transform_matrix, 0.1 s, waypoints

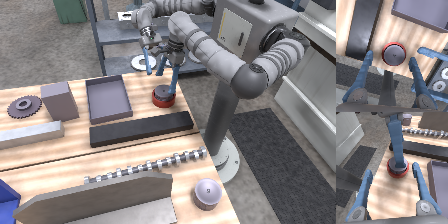R 428 -66 125, -2 80 -59, 99 11 12, 124. L 458 22 124, 21 -1 -98, -5 -100 0, 112. Camera 820 652 741, -35 -57 -74, -88 48 4
right matrix: -0.167 0.986 -0.018 0.428 0.584 0.114 0.804 -0.066 0.794 0.123 -0.595 0.125; gripper: 0.124
left matrix: 0.977 -0.046 0.210 0.458 -0.045 -0.999 -0.012 0.022 0.210 0.002 -0.978 0.124; gripper: 0.112

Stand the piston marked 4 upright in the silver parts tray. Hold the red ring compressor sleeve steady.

right matrix: 0.029 0.995 0.092 0.438 0.517 -0.094 0.851 -0.061 0.856 0.023 -0.517 0.111
left matrix: 0.982 -0.031 0.187 0.458 -0.029 -0.999 -0.012 0.012 0.188 0.007 -0.982 0.102; gripper: 0.111
